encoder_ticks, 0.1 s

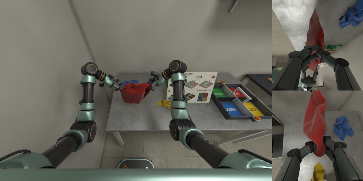R joints 35 -3 94 35 -112 19, 581 -89 1078, 16 57 -81, 99 -4 16, 0, tips 0 -7 147, 12 5 148, -12 5 148. L joints 33 3 94 45 -108 -154, 581 105 1077, 17 -64 -75, 99 13 11, 0, tips 0 6 145, 12 -5 148, -12 -6 145. Torso joints 792. Base. Head 0 49. Camera 131 0 1551, 66 0 -75, 0 -100 0
2442,2017,3117,2449,771,2268,0,0,-7,147,12,5,148,-12,5,148,2424,2080,3116,2561,817,295,0,0,6,145,12,-5,148,-12,-6,145,792,0,0,2048,2048,2601

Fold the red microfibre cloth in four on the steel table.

2418,2019,3158,2455,755,2278,0,0,18,132,12,-14,138,-12,-16,137,2400,2079,3158,2564,804,309,0,0,-15,134,12,15,137,-12,9,138,792,12,0,2050,2048,2602
